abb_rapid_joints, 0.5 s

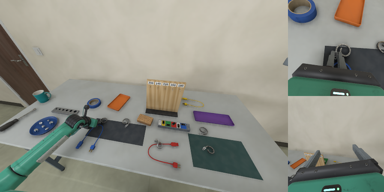R joints 30 57 34 139 -114 84 16, 449 -419 552, 99 14 -7, 15 -98 14, 110. L joints 4 51 -14 112 -140 59 17, 579 386 18, 62 -13 -77, -20 -98 0, 12. Torso joints 692. Base. Head 5 39. Camera 139 7 645, 77 7 -63, 9 -100 0
T_ROB_R: MoveAbsJ [30.2,56.7,34.2,138.9,-114.0,84.1,16.0], vmax, fine, tool0;
T_ROB_R: g_MoveTo 110.0;
T_ROB_L: MoveAbsJ [4.3,51.1,-14.3,111.5,-139.6,58.7,16.8], vmax, fine, tool0;
T_ROB_L: g_MoveTo 11.6;
Set_torso [692.4];
Set_base [0.0,0.0,0.0];
Set_head [5.0,39.0];

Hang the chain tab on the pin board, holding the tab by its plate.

T_ROB_R: MoveAbsJ [30.1,56.7,34.3,139.0,-113.9,84.1,15.9], vmax, fine, tool0;
T_ROB_L: MoveAbsJ [5.1,52.1,-14.1,113.0,-139.0,60.4,16.9], vmax, fine, tool0;
T_ROB_L: g_MoveTo 0.0;
Set_base [0.0,-0.2,0.0];
